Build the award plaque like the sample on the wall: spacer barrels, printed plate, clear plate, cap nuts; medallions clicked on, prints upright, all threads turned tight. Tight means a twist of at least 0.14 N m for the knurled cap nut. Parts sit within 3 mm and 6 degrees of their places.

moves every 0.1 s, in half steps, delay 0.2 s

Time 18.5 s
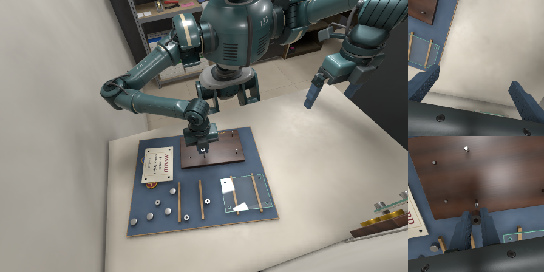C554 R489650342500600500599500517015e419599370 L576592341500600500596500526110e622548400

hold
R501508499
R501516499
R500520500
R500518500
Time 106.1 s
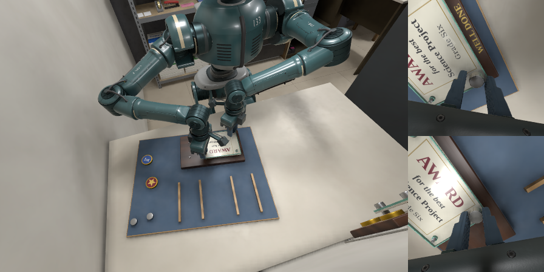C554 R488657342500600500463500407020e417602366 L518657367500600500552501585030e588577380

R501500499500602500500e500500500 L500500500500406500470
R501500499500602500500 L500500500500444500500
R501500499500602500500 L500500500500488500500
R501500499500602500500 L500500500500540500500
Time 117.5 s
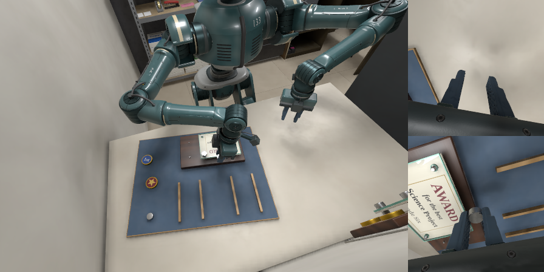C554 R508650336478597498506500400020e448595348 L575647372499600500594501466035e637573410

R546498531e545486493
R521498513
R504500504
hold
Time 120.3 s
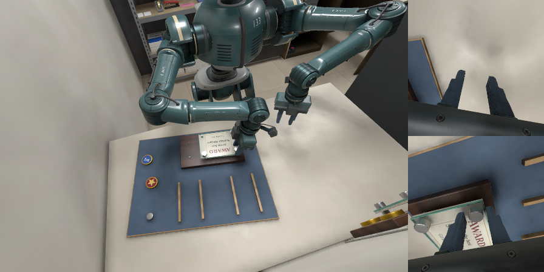C554 R520655345478598499506500400032e458595347 L567648368499600500597501475035e633573405

R440484455502474496500 L415506457500470500500
R430496448502468493500 L416504456500470500500
R426502443502466493500 L417506457500472500500
R424500440502464496500 L416506456497472500500
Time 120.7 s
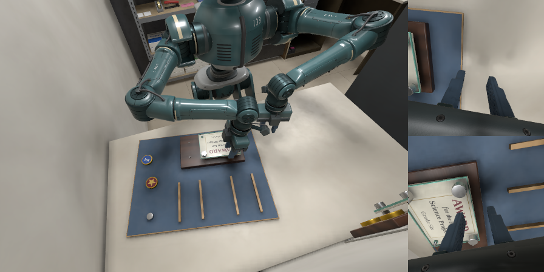C554 R509650336482598496524500403035e445591349 L546649358500600500600500500035e612574389

R425502442503464494500 L417506457497472500500
R424504440503464494500 L420506457499472501500
R423508443503464494500 L433504465500478500500
R423510443503464494500 L450502473500484500500
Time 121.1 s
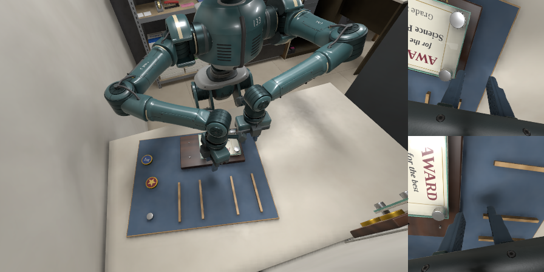C554 R494651325487599494547500412035e432590354 L530650350500600500598500519035e598576382

R425512445504466496500 L469502482499490501500
R425512445504464496500 L487502493
R423512443504464496500
R423512443503464497500
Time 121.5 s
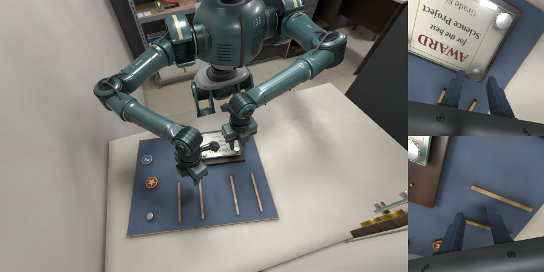C554 R477653312493600494569500427035e422591360 L520651345500600500595500530035e585579380

R423512443504464496500
R423512443506464497500
R423512443504464499500
R425510445504464499500
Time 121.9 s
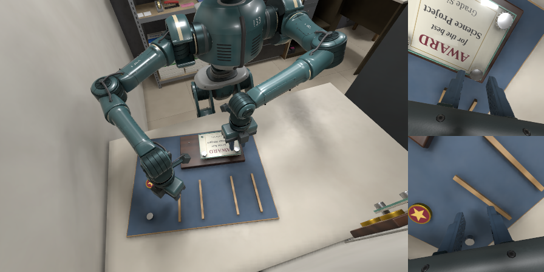C554 R457656298498600497587500451035e418592363 L520651345500600500595501530035e585579379

R435510452504468499500
R450508462504476499500
R467504477503484500500
hold
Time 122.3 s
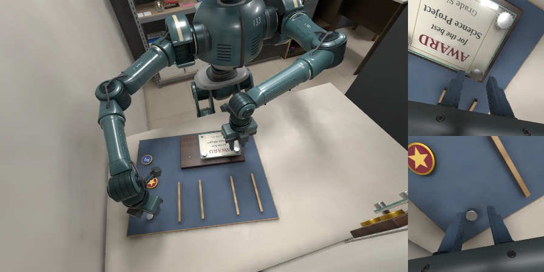C554 R444658289501600500596499471035e421594361 L520651345500600500595501530035e585579379

R499500499
hold
hold
R501518499
R500538497
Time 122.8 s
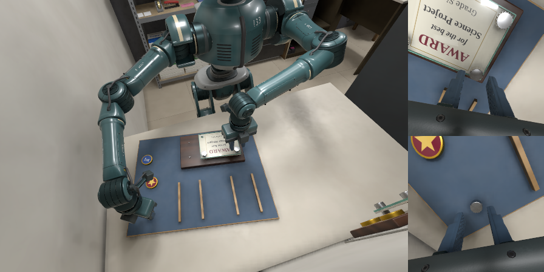C554 R441658287500600501597500475035e424594359 L520651345500600500595501530035e585579379

R500544500 L500500500
R500538500
R500526500
R500514500497500500500
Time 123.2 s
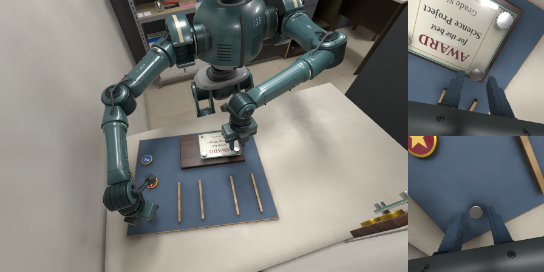C554 R441666286500600501597500475035e426598358 L520651345500600500595501530035e585579379

hold
R500502500500500500465
hold
hold
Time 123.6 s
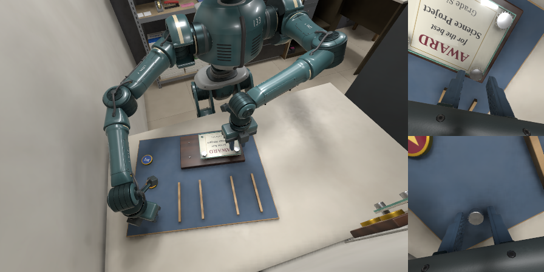C554 R441668286500600499597499475035e425598359 L520651345500600500595501530035e585579379

hold
hold
hold
R500498500
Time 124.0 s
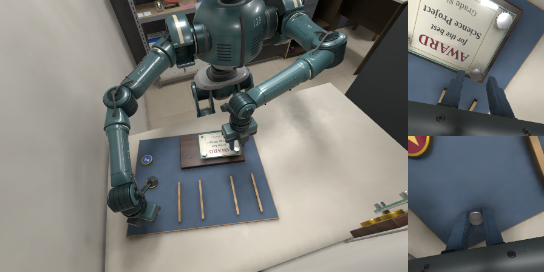C554 R441668286500600500597500475021e426598358 L520651345500600500595501530035e585579379

R500478500
R501456504e487474504
R512452524500492500500
R526460547500484500500
R538472566500478500500
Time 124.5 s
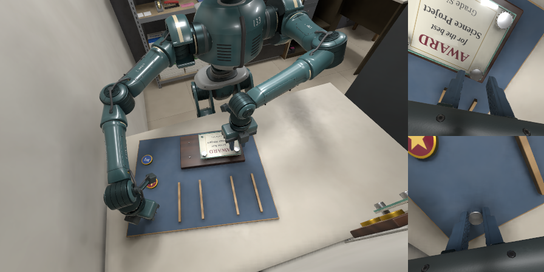C554 R442661289500600500598500478021e422594360 L520651345499600500595501530035e585579379

R548482582501474499500
R549488586501474499500
R550490587501472499500
R550490587503472500500
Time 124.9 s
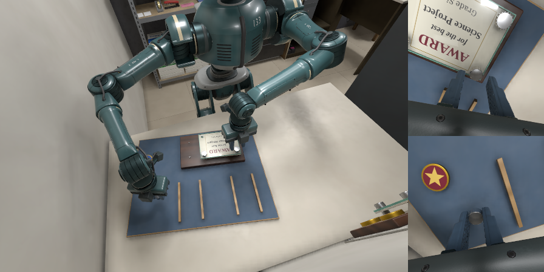C554 R451657303500600499600500494021e414592367 L520651345499600500595501530035e585579379

R550488587503472500500
R550488587501472499500
R552488589501472499500
R550488587500472500500
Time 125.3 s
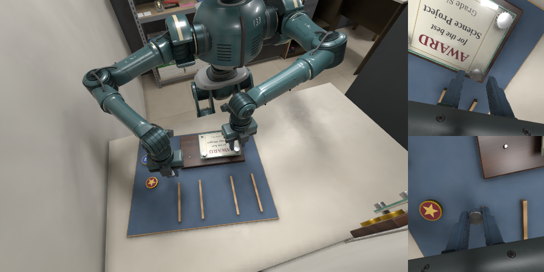C554 R463654325500600500598500518021e407591374 L520651345499600500595501530035e585579379

R549490586500472500500
R550490587501472499500
R550492585501472499500e509492489
R552494586503472500500
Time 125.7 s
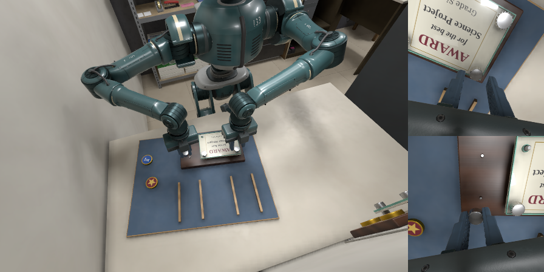C554 R474651344500600499592500538021e406591375 L520651345500600500595501530035e585579379

R548496582501474501500
R537498564500478500500
R526498544501484499500
R514500523
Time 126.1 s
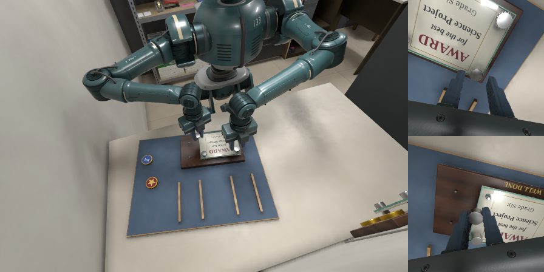C554 R485650361500600499583500556021e410590371 L520651345500600500595501530035e585579379

hold
R500500500
hold
hold
R501508499
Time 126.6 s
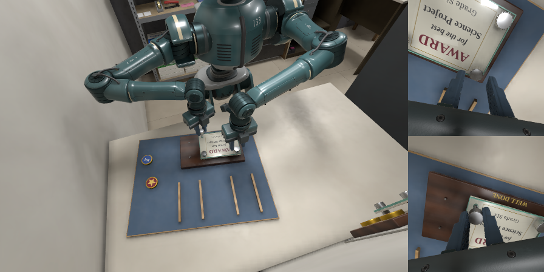C554 R486650364501600500581499558021e411591369 L520651345500600500595501530035e585579379

R501518499
R500520500
R500518500
R500514500
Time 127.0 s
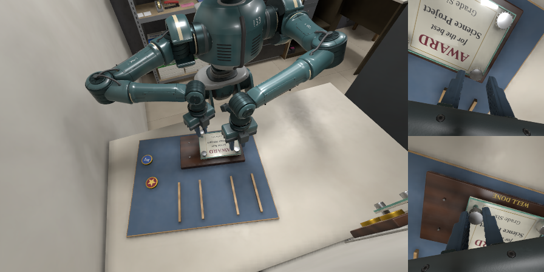C554 R486653364500600500581499558021e411591369 L520651345500600500595501530035e585579379

R500510500
R500508500499500501500
R500508500
R500508500
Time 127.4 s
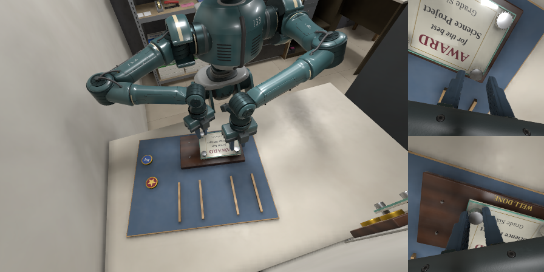C554 R486656364500600500581500558021e412593369 L520651345500600500595501530035e585579379

R500508500
hold
hold
R500502500500484500510
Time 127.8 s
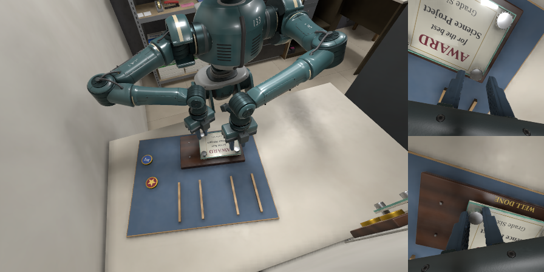C554 R486657364500600500581500558021e412593369 L520651345500600500595501530035e585579379

R500500500500468500509
R500500500500462500500
R499498501500462500500 L500502500
R499498501500464500500 L500510500
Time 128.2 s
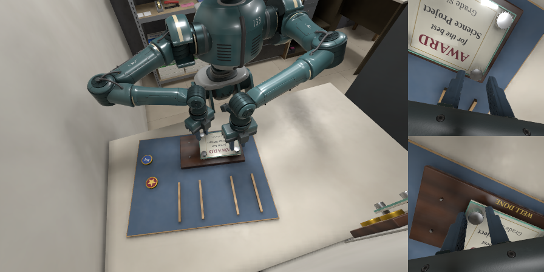C554 R487657364500600500571500570030e412593369 L520651345500600500595501530035e585579379

R500498500500464500500 L500520500
R501496499500464500500 L500522500
R500496500500464500500 L500518500
R500498500500464500500 L500514500
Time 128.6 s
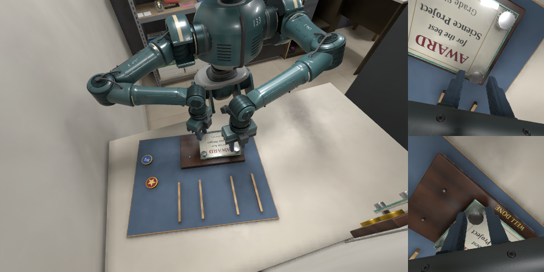C554 R486657364500600500549500587030e412593369 L520654345499600500595501530035e585580379

R500498500500466500500 L500508500
R500498500500478500500
hold
hold
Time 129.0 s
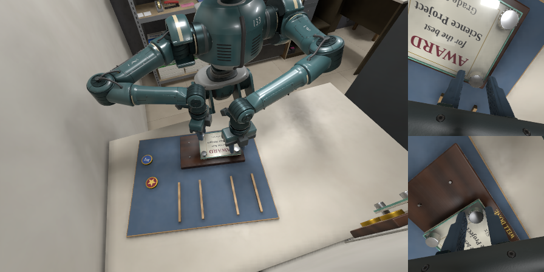C554 R486656364500600500525500597030e412593369 L520656345500600500595501530035e585582379

R500500500500500500470 L500500500500498500465
hold
hold
hold
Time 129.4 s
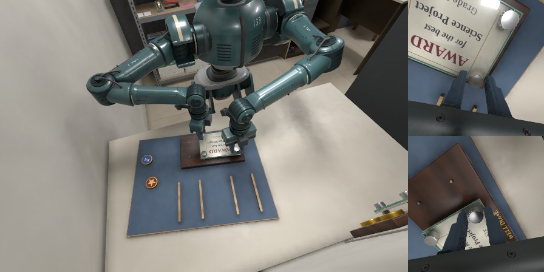C554 R486656364500600500523500597021e412593369 L520656345500600500595500531022e585582379

R500502500500508500500e501496499
R500502500500546500500e501496499
R500502500500588500500 L499500499500508500500
R500502500500606500500 L499500499500546500500
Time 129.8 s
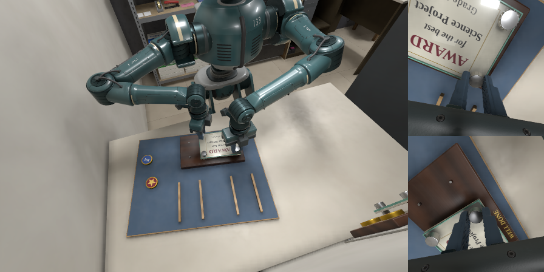C554 R486656364500600500530500595021e412592369 L520656345500600500595500531021e585582379

R500502500500608500500 L500500500500584500500
R500502500500608500500 L500500500500602500500
R500502500500608500500e500498500 L500500500500606500500e501502501
R500502500500608500500 L499500499500606500500
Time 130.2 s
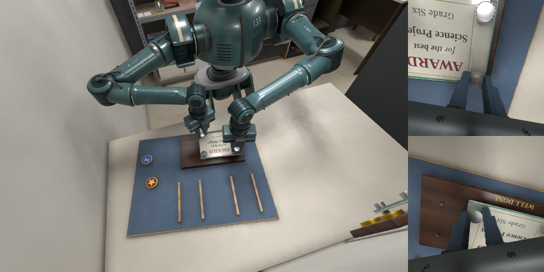C554 R486656364500600500593500536021e412594369 L520656345500600500598500478021e585583379

R500502500500608500500 L499500499500598500500
R500502500500610500500 L499500499500562500500
R500502500500610500500 L499500499500514500510
R500502500500608500500 L499500499500458500509
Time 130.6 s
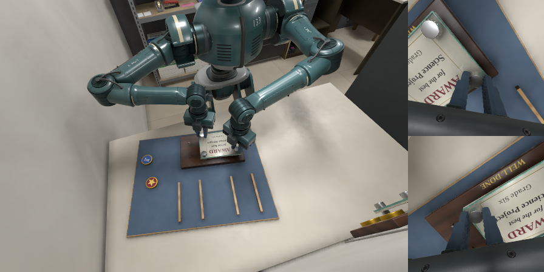C554 R486656364500600500594500466021e412594369 L520656345499600500565500424021e585584379

R500502500500608500500e500500500 L500500500500412500500
R500502500500608500500 L500500500500394500500
R500502500500610500500 L500500500500392500500
R500502500500610500500 L500500500500392500500
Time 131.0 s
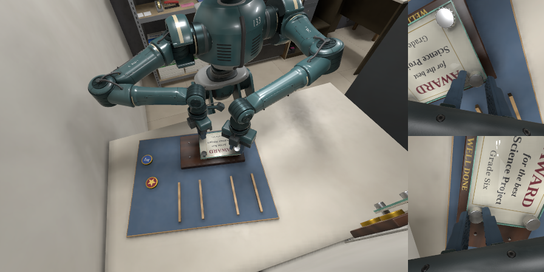C554 R486656364500600500529500404021e412595369 L520656345500600500594500466031e585583379

R500502500500608500500 L500500500500392500500e499488501
R500502500500608500500 L500500500500392500500
R500502500500608500500e504500499 L500500500500392500500
R500502500500608500500 L500500500500392500500
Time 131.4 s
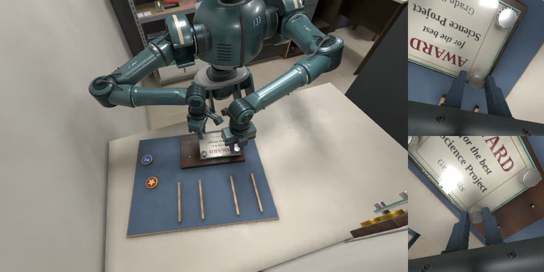C554 R486656364500600500457500410021e411596370 L520656345500600500593500537030e584582379

R500502500500610500500 L500500500500390500500
R500502500500608500500 L501500499500392500500e496484501
R500502500500610500500 L501500499500390500500
R500502500500608500500 L500500500500392500500
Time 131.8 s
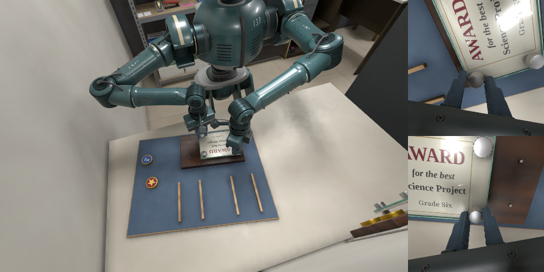C554 R486656364500600500402500480021e411597370 L520656345500600500526500597030e583579379

R500502500500608500500 L500500500500392500500
R500502500500606500500e500502500 L499500501500394500500
R500502500500610500500 L499500501500390500500
R500502500500610500500 L500500500500392500500
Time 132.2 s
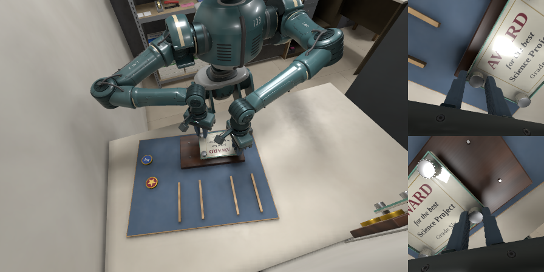C554 R486656364500600500413500550021e411598370 L520656345499600500456499590030e583577379

R500502500500600500500 L500500500500394500500e489478503
R500502500500560500500 L500500500500392500500
R500502500500512500510 L499498499499392499500
R500502500500458500509 L500500500500392500500
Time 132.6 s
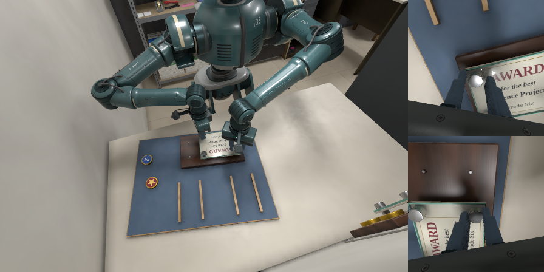C554 R486656364500600500471500596021e411599370 L520656345499600500404499528030e581574380

R500500500500414500500e500488497 L500500500500392500500
R500498500500394500500 L500500500500390500500
R500498500500392500500 L501500499500392500500e493492501
R500500500500390500500 L500500500500392500500e497498500
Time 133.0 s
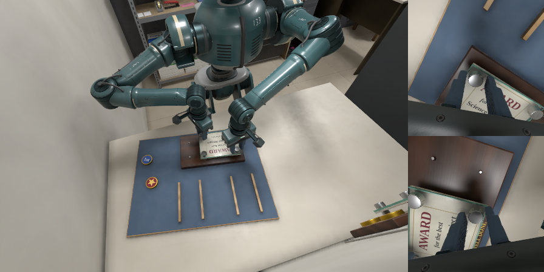C554 R486656364500600500429500570030e411598370 L520656345499600500420499440030e578569381

R500500500500390500500 L500500500500390500500
R500500500500392500500 L500500500500392500500
R500500500500392500500 L500500500500400500470
R500500500500392500500 L500500500500438500500
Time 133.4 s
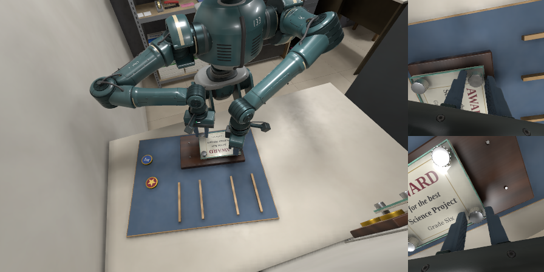C554 R486656364500600500400500495030e412597370 L520656345499600500490500400030e576566382

R500500500500392500500e499492499 L500498500500486500500
R500500500500390500500 L500500500500542500500
R500500500500390500500 L500500500500588500500
R500500500500392500500 L500500500500604500500
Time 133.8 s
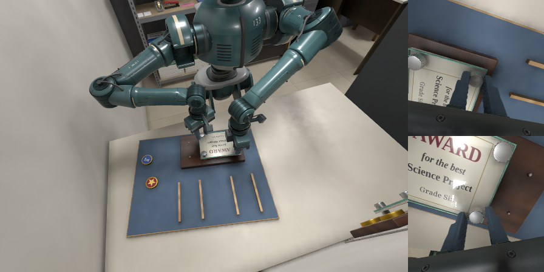C554 R486656364500600500437500422030e412596369 L520656345500600500503500400021e576566382

R500500500500392500500 L500500500500608500500
R500500500500394500500e499488499 L501500499500608500500
R500500500500392500500 L501500499500608500500
R499500499500392500500 L501500499500608500500
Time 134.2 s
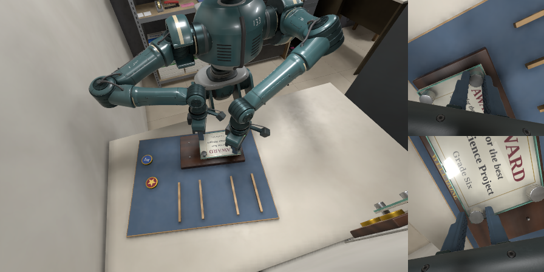C554 R486656364500600500504500400030e412596369 L520656345499600500437499422021e578569381

R500502500500392500500 L499500499500608500500
R500502500500392500500 L499500499500608500500
R500500500501392501500 L499500499500608500500
R500500500501392501500 L499500499500608500500
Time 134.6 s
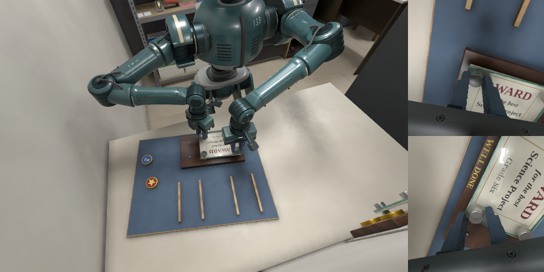C554 R486656364500600499576499435030e412594369 L520656345499600500400499493021e581574380

R500500500500392500500e501492499 L499500499500608500500
R499500499500392500500 L499500499500608500500
R499500499500390500500 L499500499500610500500
R500500500500394500500 L499500499500608500500
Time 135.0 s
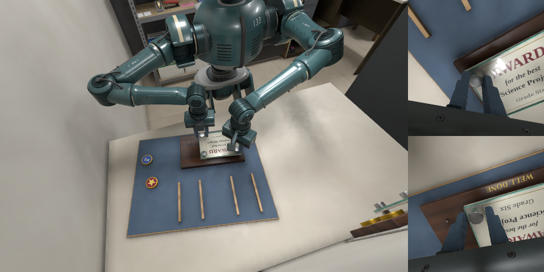C554 R486656364500600500597500523030e412593369 L520656345500600500435500576021e583578379

R500500500500394500500 L499500499500608500500
R500500500500390500500e503490497 L499500499500608500500e503504500
R500500500500398500470 L497500500500608500500
R500500500500438500500 L497500500500608500500
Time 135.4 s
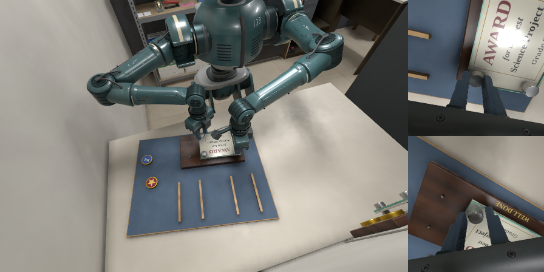C554 R486656364500600500558500581030e412593369 L520656345500600500502500600021e584580379

R500500500500486500500 L497500500501610501500
R500500500500544500500 L499500501501608501500
R500500500500580500500 L499500501500600500500
R500500500500558500500 L499500501500564500500
